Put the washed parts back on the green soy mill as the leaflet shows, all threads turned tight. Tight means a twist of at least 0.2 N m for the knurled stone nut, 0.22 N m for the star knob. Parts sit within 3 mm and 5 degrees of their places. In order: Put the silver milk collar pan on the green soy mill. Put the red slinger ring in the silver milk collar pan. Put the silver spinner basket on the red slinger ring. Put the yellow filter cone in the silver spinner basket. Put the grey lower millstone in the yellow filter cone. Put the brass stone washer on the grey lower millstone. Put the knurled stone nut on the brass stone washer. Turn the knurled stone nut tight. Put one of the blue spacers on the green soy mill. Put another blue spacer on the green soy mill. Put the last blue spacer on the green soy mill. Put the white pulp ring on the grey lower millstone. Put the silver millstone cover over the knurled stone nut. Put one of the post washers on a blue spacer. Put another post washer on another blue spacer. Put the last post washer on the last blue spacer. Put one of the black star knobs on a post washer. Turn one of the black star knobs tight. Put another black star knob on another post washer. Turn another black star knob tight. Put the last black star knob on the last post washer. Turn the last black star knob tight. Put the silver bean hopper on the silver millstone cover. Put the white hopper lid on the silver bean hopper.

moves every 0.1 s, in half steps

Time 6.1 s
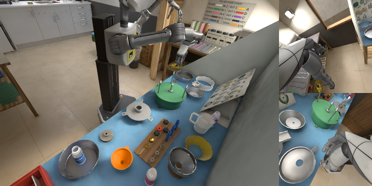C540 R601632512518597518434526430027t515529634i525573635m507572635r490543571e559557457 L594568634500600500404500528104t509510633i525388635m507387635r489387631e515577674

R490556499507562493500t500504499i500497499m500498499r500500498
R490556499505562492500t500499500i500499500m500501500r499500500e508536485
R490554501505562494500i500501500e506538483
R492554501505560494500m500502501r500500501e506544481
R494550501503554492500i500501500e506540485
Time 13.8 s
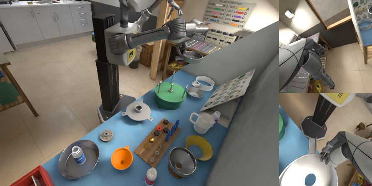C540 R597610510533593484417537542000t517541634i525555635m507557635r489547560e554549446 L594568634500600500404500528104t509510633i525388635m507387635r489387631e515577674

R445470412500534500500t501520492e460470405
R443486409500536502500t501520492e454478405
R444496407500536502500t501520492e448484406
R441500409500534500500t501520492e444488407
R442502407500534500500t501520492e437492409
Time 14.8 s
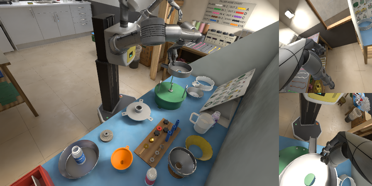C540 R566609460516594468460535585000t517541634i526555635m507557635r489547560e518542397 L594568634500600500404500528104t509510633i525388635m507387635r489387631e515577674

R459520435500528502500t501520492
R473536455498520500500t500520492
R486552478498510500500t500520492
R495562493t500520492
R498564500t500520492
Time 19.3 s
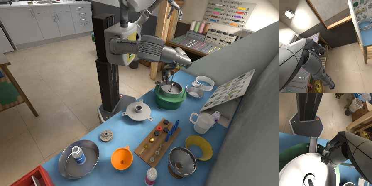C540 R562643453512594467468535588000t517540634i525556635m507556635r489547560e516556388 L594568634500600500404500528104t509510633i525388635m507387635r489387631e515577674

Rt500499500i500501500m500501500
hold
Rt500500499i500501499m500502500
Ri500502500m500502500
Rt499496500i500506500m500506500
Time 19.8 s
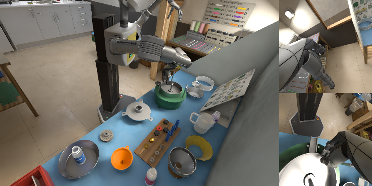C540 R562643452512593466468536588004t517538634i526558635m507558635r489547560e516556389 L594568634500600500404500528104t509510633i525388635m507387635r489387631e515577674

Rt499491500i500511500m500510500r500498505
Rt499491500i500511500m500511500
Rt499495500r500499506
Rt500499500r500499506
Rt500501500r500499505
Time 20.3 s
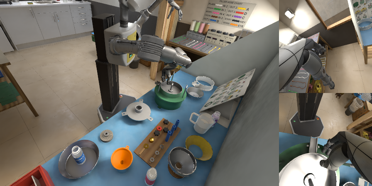C540 R562643452512593466468536588024t515529634i526570635m507570635r489545567e516556389 L594568634500600500404500528104t509510633i525388635m507387635r489387631e515577674

R496494500r500499504
R496484500r500499502
R498468498
R498450498
R498432498
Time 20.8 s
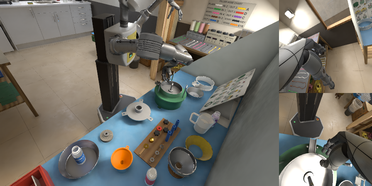C540 R562637452512593466468536588024t515530634i526570635m507570635r489543571e514553388 L594568634500600500404500528104t509510633i525388635m507387635r489387631e515577674

R498416500
R498412500
R498416500e481464506
R498432498e487470509
R498450498e491480505
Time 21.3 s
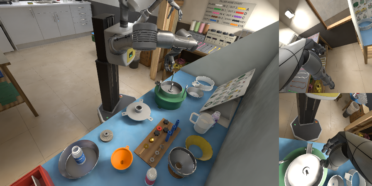C540 R562615453512593467468536588024t515530634i526570635m507570635r489543571e509544389 L594568634500600500404500528104t509510633i525388635m507387635r489387631e515577674

R498468498
hold
hold
hold
Rt500499501i500503501
Rt498491502i499513503m499493496
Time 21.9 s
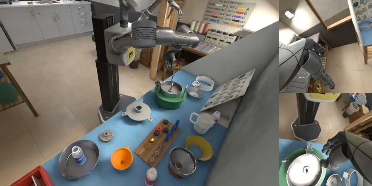C540 R562611453512593466468536588024t515530634i526571636m507570635r489543571e508543390 L594568634500600500404500528104t509510633i525388635m507387635r489387631e515577674

Rt496476502i497527502m499478475
Rt495466499i494531499m500476456
Rt496472498i495527497m501488460
Rt497482497i494516497m501499474
Rt499492498m500501488
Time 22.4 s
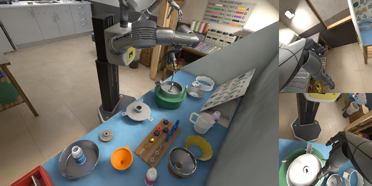C540 R562611453512593466468536588070t509493634i519611635m506547587r489543571e508543390 L594568634500600500404500528104t509510633i525388635m507387635r489387631e515577674

hold
Rm500500497
R496490496502494500500t501504501i500497501
R495474491504480500500t501508501i499493501
R492464479504466502500t502510500i500491500
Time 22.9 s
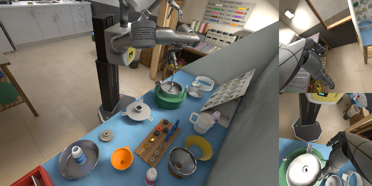C540 R562609452514594469462534586067t509494634i516607636m506547580r489543571e507543389 L594568634500600500404500528104t509510633i525388635m507387635r489387631e515577674

R488464461504458502500t502510500i500490500
R484474442504450502500t502510499i500491498
R482490426504444504500t502510496i500491495
R482504420503440506500t503510493i500490492
R483512418503438506500t503510490i500490490e480516484
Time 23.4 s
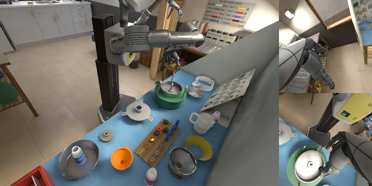C540 R558604437523596482425529559040t513512630i517589631m506547580r489543571e501547384 L594568634500600500404500528104t509510633i525388635m507387635r489387631e515577674

R482516420503438508500t502509492i500491493e481514486
R482520422501440508500t502509495i500496496e485514488
R482522422499440508500i500496499
R484522420499440508500t500503501i500499500
R484522420497438508500t499497504i501495499m500500499r500500499
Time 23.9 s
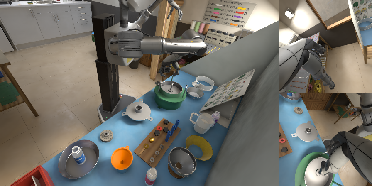C540 R554609416522598499403522509024t515523622i517580624m506547580r489543571e495551381 L594568634500600500404500528104t509510633i525388635m507387635r489387631e515577674

R484522422497438506500t499494502i500499500m500499500r499500500
R484522422495440506500t500498498i500498500m500500501r500500501e475498493
R484522422495440508500t501502497m500500501r500500501e474488497
R484520424495438508500t501504498e470492495
R484520424493438505500t500501500
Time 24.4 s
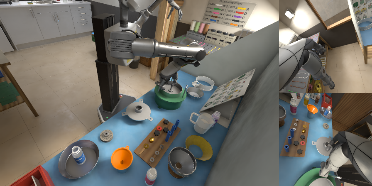C540 R550615396513599509413516453025t515521622i517577623m506547581r489543572e487551378 L594568634500600500404500528104t509510633i525388635m507387635r489387631e515577674

R484524424491438505500t500505499i501494498m500500498r500500498
R486526424491440505500t500501500i500500501m500500499r500500499
R486532428492440503500t500502500i500499500
R485538432492438503500i500503501m500500501r500500501
R487544438492438501500
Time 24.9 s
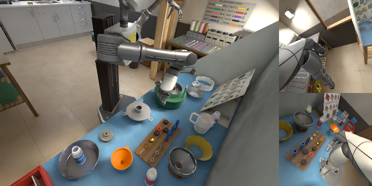C540 R546623376504600508452509413021t515524622i517576623m506547580r489543571e474554375 L594568633500600500404500528104t509510633i525388635m507387635r489387631e515577674

R488554446492438501500
R491564457492438501500
R493570469492438499500
R494572481492442497500
R495570491492448497500
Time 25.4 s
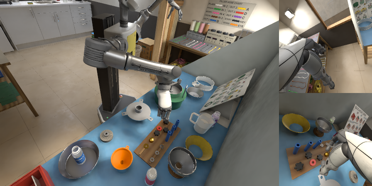C540 R544641366499600502507502400022t515524622i518577624m506547580r489543571e462558374 L594568633500600500404500528104t509510633i525388635m507387635r489387631e515577674

R496568498494464497500
R498564500498484498500
R500556502
R500542502
R498524502
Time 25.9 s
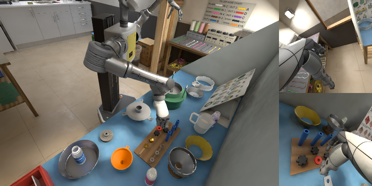C540 R544657365499600500523500403022t515524622i518577624m506547580r489543571e464562373 L594568633500600500404500528104t509510633i525388635m507387635r489387631e515577674

R496508500
hold
hold
hold
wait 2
R500498502
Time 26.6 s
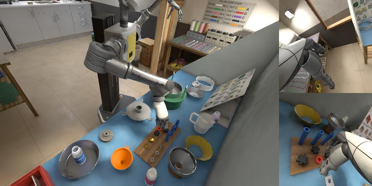C540 R543658365499600500523500403022t515524622i518577624m506547580r489543571e465563373 L594568633500600500404500528104t509510633i525388635m507387635r489387631e515577674

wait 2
R500498500
hold
R498500500
R498508500500498498500
R498518500
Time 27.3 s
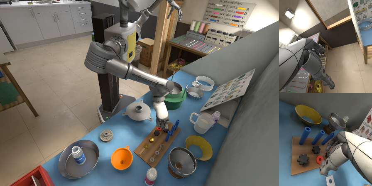C540 R544659365500600500524500403022t515524622i518577624m506547580r489543571e465563373 L594568633500600500404500528104t509510633i525388635m507387635r489387631e515577674

R496526500
R496532500e522502500
R498532500e522506498
R500526500e516510498
R498520500e514506500
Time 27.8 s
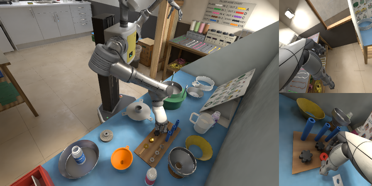C540 R544667365500600500524500403022t515524622i518577624m506547580r489543571e469565372 L594568633500600500404500528104t509510633i525388635m507387635r489387631e515577674

R498512500e508504499
R498506500
hold
R498500500
Rt500502500i500498500
Rt501505500i500495500
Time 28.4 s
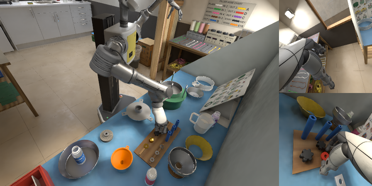C540 R544669365500600500524500403020t516525622i518576624m506547580r489543571e470565372 L594568633500600500404500528104t509510633i525388635m507387635r489387631e515577674

Ri500495500
Rt501505500i501495500
Rt501505500i501495500
Rt499500500i500499500
Rt500502499i500497498m500500499r500500499
Rt500504499i500495498m500500496r500500497
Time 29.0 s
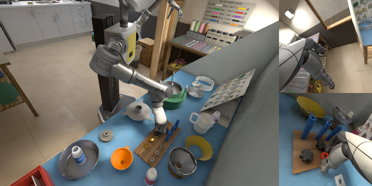C540 R544669365500600500524500403014t516529622i518572624m507547580r489543571e470565372 L594568633500600500404500528104t509510633i525388635m507387635r489387631e515577674

Rt500505499
R498498500t500505499m500500497r500500497
R498496500i501495499m500500497r500500497
R498494500t501505499m500500497r500500497
R498492500t500505499m500500497r500500497
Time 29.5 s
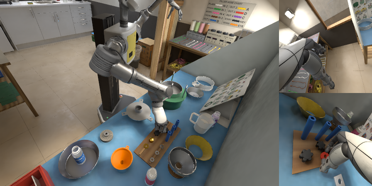C540 R544668365500600500524500403012t516530622i518570624m507547574r489543566e470565372 L594568633500600500404500528104t509510633i525388635m507387635r489387631e515577674

R498490500t500505499m500500497r500501497
R500484502
R500478502m500501498r500501498
R498474500
R498472500m500501499r500501499
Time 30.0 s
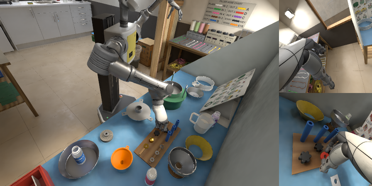C540 R544663365500600500524500403012t516530622i518570624m507548570r489545563e468564372 L594568633500600500404500528104t509510633i525388635m507387635r489387631e515577674

R498470500
R498472500
R498478500
R498488500
hold
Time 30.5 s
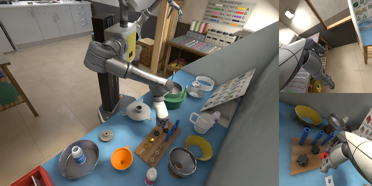C540 R544658365500600500524500403013t516530622i518570624m507548570r489545562e464562373 L594568633500600500404500528104t509510633i525388635m507387635r489387631e515577674

R498498500
hold
R498494500
R498474500500504498500
R498450500502508498500
R498426500502514500500
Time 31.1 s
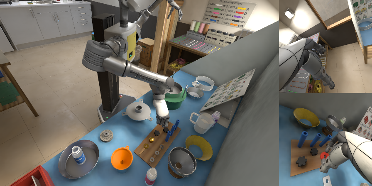C540 R544652365501600501521500402013t516530622i518570624m507548570r489545562e462561373 L594568633500600500404500528104t509510633i525388635m507387635r489387631e515577674

R500412500502516500500
R500402500502518500500
R500398504504520500500
R504398517504520500500
R511406531504518500500
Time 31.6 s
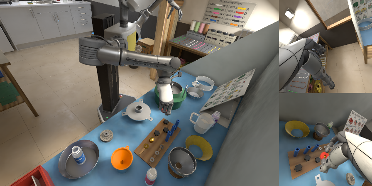C540 R544626367502600503504503400013t516530622i518570624m507548570r489545562e458557375 L594568633500600500404500528104t509510633i525388635m507387635r489387631e515577674

R518424556502518500500e544474507
R524444577502520500500
R531464590502520500500
R532484596504520500500
R534496598504518500500
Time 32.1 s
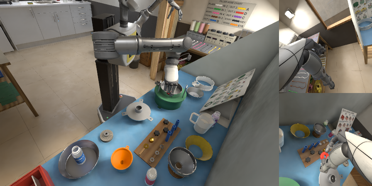C540 R551613387503600505485506401013t516530622i518570624m507548570r489545562e474551377 L594568634500600500404500528104t509510633i525388635m507387635r489387631e515577674

R534500598504518500500e596482522
R532502598504520498500
R532502600504520498500e597478537
R532504600504518498500e593462550
R532502598502518498500e590458560
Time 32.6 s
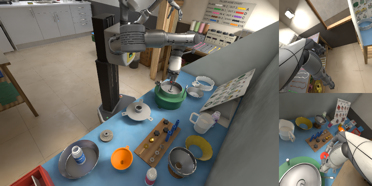C540 R561613414506600507468509406013t516530622i518570624m507548570r489545562e500544385 L594568633500600500404500528104t509510633i525388635m507387635r489387631e515577674

R530504594502520498500e584464563
R527510585504518498500e574472560
R518528558504512498500
R509546529502508498500
R501556508
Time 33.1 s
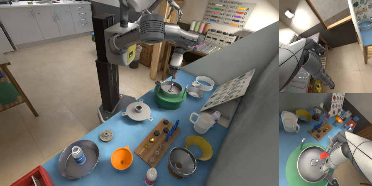C540 R568619433508599507455510411013t516530622i518570624m507548570r489545562e517540397 L594568634500600500404500528104t509510633i525388635m507387635r489387631e515577674

R498552500
R496536500502500500500
R496520500
hold
hold
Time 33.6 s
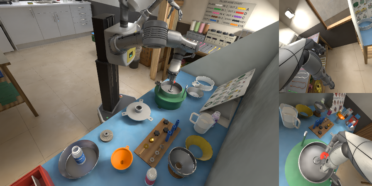C540 R568628433508599508455510411013t516530622i518570624m507548570r489545562e520544397 L594568634500600500404500528104t509510633i525388635m507387635r489387631e515577674

hold
R498500498
hold
R496500498
R496500498
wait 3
Rt501506498i500497499
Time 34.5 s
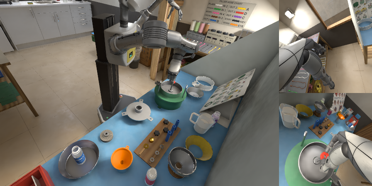C540 R568628433508599508455510411013t516530622i518570624m507548570r489545562e520544397 L594568634500600500404500528104t509510633i525388635m507387635r489387631e515577674

R498502500
R498506500
R498506498
R498506498
R496504500
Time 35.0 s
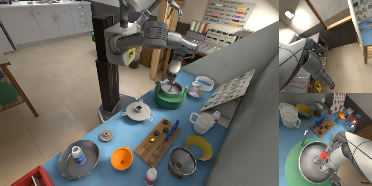C540 R568630433508599508455510411012t516531622i518570624m507548570r489545562e521545397 L594568634500600500404500528104t509510633i525388635m507387635r489387631e515577674

R496504500
R498504498
R498504498
hold
hold
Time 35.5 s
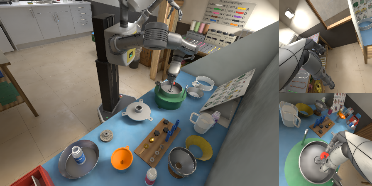C540 R568631433508599508455510411012t516531622i518570624m507548570r489545562e521546397 L594568634500600500404500528104t509510633i525388635m507387635r489387631e515577674

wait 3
R496498500
hold
hold
R498504500496500500500
R498512502492500497500
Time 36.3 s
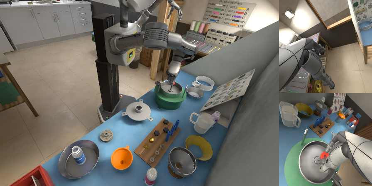C540 R568631433508599507455510411012t516531622i518570624m507548570r489545562e522546397 L594568634500600500404500528104t509510633i525388635m507387635r489387631e515577674

R496526502488500497500
R496536500488500499500e530510521
R498542502490500499500
R498542502490502499500
R496532500
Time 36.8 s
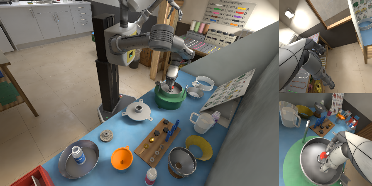C540 R568641433509599496454501411012t516531622i518571624m507548570r489545562e529549402 L594568634500600500404500528104t509510633i525388635m507387635r489387631e515577674

R496522500
R496512500
R496506498
R496504498
Rt501504499
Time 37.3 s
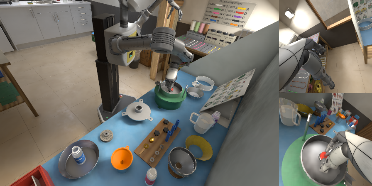C540 R568644433509599496454500411012t516531622i518571624m507548570r489545562e531551402 L594568634500600500404500528104t509510633i525388635m507387635r489387631e515577674

R498502500t500501500i500499500
Rt500499500i500501500
hold
Rt500499500
Rt500498500i500501500
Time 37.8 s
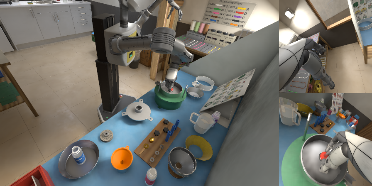C540 R568645433509599496454501411014t516530622i518572624m507548570r489545562e531552402 L594568634500600500404500528104t509510633i525388635m507387635r489387631e515577674

Rt499497500i499503500
hold
Rm500499503r500499503
Rm500499506r500499505
R498496498m500499507r500499506
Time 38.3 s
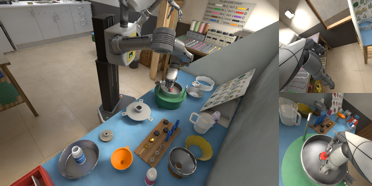C540 R568645434509599496454500411018t516527622i517575624m507547573r489544565e531552402 L594568634500600500404500528104t509510633i525388635m507387635r489387631e515577674

R498488498m500500506r500499505
R496478498m500500504r500499504
R496462500
R498446500
R498428500
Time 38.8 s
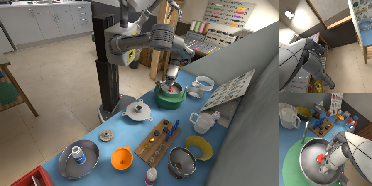C540 R568637433509599496454501411018t516527622i517575624m507547579r489543571e528547402 L594568634500600500404500528104t509510633i525388635m507387635r489387631e515577674

R498418500e474454503
R498420498m500500501
R498428498e477456510
R498446498e480456516
R498460498e486468515
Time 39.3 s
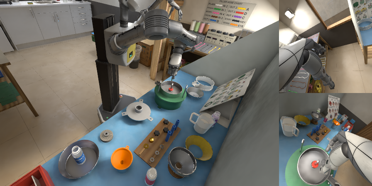C540 R568617433509599496454501411018t516527622i517575624m507547580r489543571e521535403 L594568634500600500404500528104t509510633i525388635m507387635r489387631e515577674

R498480500
R498494498
hold
hold
R496498500
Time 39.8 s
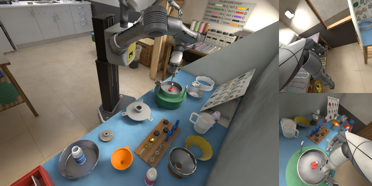C540 R568615433509599496454501411018t516527622i517575624m507547580r489543571e519533404 L594568634500600500404500528104t509510633i525388635m507387635r489387631e515577674

Rt499497503i500504504m500500504
Rt497488510i501516510m499505524
Rt495474512i504528511m498530546
Rt494470508i506529506m500557547
Rt496476501i506516501m501553528
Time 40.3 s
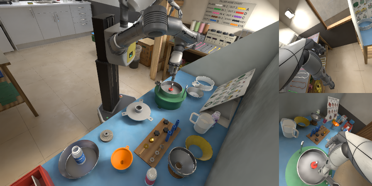C540 R568615433509599496454500411071t511503635i520604636m505575628r489543571e519533404 L594568634500600500404500528104t509510633i525388635m507387635r489387631e515577674

Ri505507499m502536508
Ri503503499m501516500
hold
R498496500t500503501i501501500m500498500
R502480500504512498500t501507501i500497500m500492500
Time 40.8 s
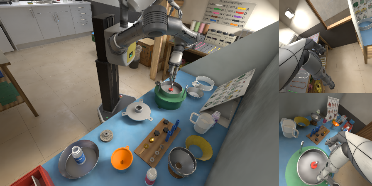C540 R568614434509599496454500411104t509491633i525610636m507611635r489543571e519533404 L594568634500600500404500528104t509510633i525388635m507387635r489387631e515577674

R508464505509524495500t502510501i500494500m500489500
R523458514511536493500t502510500i500491500m500489500e506478523
R541462527513546491500t501509499i500491499m500489500e522476539
R558474540513552489500t501508499i500490499m500489500e538496538
R566488545513554487500t501509500i500490500m500489500e547514535
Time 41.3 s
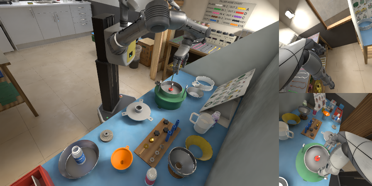C540 R577605440516599501426513434073t511506634i525596635m507594635r489543571e523530410 L594568634500600500404500528104t509510633i525388635m507387635r489387631e515577674

R566500545514554485500t502510500i500490500m500490500e547522533
R566506545514554483500t502511500i500489500m500489500e545524531
R565510547512554481500t502510500i500489500m500489500
R565512547508554479500t502510500i500489500m500495500
R563520547506556479500t501508500i500495500m500495500
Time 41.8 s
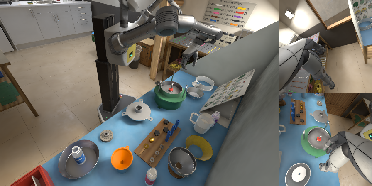C540 R597607452531595499407530481041t514522634i525579635m506577635r489543571e535535419 L594568634500600500404500528104t509510633i525388635m507387635r489387631e515577674

R563528549504556478500t500502500i500495500
R559540547502554478500t500502500
R552550540500554478500i500499500
R541564533500554478500t500506499i500498499m500497499r500501498
R527576525498556480500t500501500i500499500m500499500r500500501
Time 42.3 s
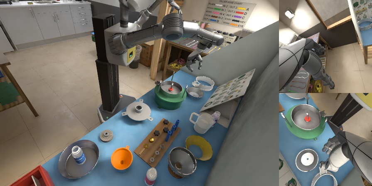C540 R614619463543588479417547529032t515527634i525575635m506574635r489543570e545543428 L594568634500600500404500528104t509510633i525388635m507387635r489387631e515577674

R514584516494556479500t500501500m500499500r500500501
R505586509492554481500t500504500i500497500m500498500r500500499
R499586506492552483500t500499500i501500500m501500500r500500501
R498582504490548483500i500501500m500501500r500500501
R496568504491540487500r500500501
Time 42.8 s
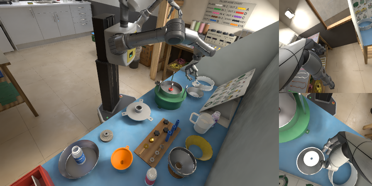C540 R617641465538578451449562559029t515528634i526574635m507573635r489543571e551549433 L594568634500600500404500528104t509510633i525388635m507387635r489387631e515577674

R496552504493532491500m500501500
R496534500495520493500
R496520498498512496500
hold
R498500500500500500500
